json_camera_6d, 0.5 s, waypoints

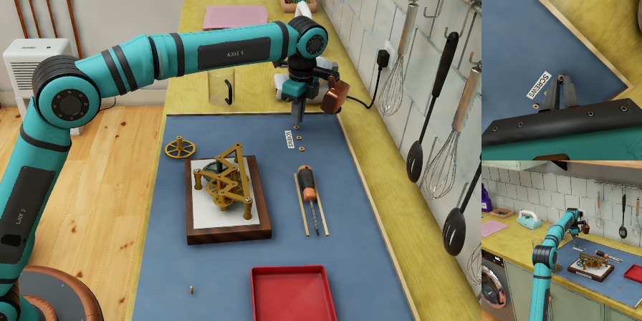R 150 -112 1220, -1 80 60, 59 -48 65, 9. Camera 694, 1 -80 -61
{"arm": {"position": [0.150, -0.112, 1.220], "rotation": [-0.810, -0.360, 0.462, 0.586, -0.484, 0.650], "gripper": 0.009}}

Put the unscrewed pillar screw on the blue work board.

{"arm": {"position": [0.150, -0.105, 1.225], "rotation": [-0.810, -0.360, 0.462, 0.586, -0.484, 0.650], "gripper": 0.007}}
